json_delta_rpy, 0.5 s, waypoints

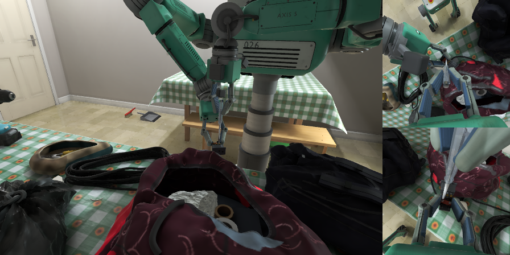R 474 -116 115, 74 34 -58, 42 -91 -1, 24. L 475 -107 217, 0 0 -100, 27 96 0, 11. Base. Camera 1013 -6 421, -85 -30 -43, -33 94 1

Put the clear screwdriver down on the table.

{"right": {"position": {"x": -0.1, "y": 0.1, "z": 0.4}, "rotation": {"roll": 0.1, "pitch": -0.1, "yaw": 0.0}, "grip": 0.00}, "left": {"position": {"x": -0.4, "y": -0.1, "z": -0.9}, "rotation": {"roll": -0.1, "pitch": 0.2, "yaw": -46.9}, "grip": 0.00}, "base": {"forward": 0.0, "left": -0.1, "turn_left": 0.0}}
